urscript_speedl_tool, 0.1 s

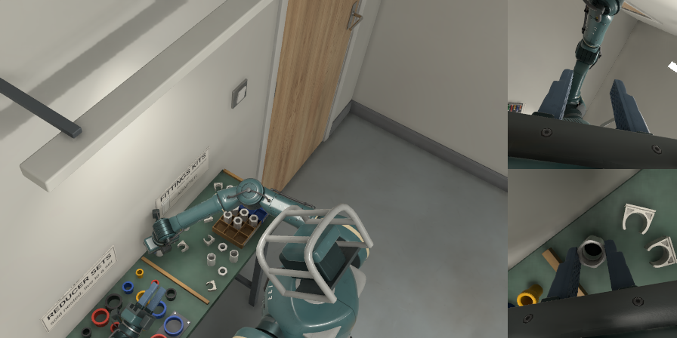R -197 1723 984, -15 96 24, 84 0 55, 29. L -169 1565 750, 53 -34 78, -34 -92 -17, 45. Base. Camera 1764, 6 78 62, 100 -8 0

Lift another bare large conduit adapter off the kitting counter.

speedl(in_tool([0.022, -0.004, -0.149, 0.11, -0.07, 0.03]), a=5) # right
rq_move(200) # right
speedl(in_tool([0.000, 0.000, 0.000, 0.00, 0.00, 0.00]), a=5) # left
rq_move(151) # left
set_base([0.000, 0.000, 0.00])
